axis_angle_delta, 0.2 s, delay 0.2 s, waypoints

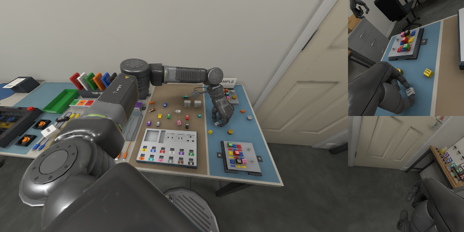R 360 -457 122, 0 0 -100, 98 -20 0, 10, tips 18 29 107, 18 65 108, 7 43 74, -10 40 66, -21 39 59. L 492 104 18, 0 0 -100, 34 94 0, 10, tips 15 -29 125, 15 -65 126, 7 -43 74, -10 -40 66, -21 -39 59. Base. Head 37 46. Camera 112 47 499, 47 42 -78, 60 -80 -7

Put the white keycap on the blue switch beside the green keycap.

right position: 0.0 0.0 0.0; rotation: 0.37 0.54 0.76 0.6; gripper: 1.0; thumb: 0.0 0.0 0.0; index: 0.0 0.1 0.0; middle: 0.0 0.0 0.0; ring: 0.0 0.0 0.0; little: 0.0 0.0 0.0
left position: 0.0 0.0 -0.3; rotation: 0.23 -0.60 -0.77 0.2; gripper: 0.1; thumb: 0.0 -0.7 0.0; index: 0.1 0.8 0.0; middle: 0.0 0.0 -0.1; ring: 0.0 0.0 0.0; little: 0.0 0.0 -0.1
base: 0.0 0.0 0.0
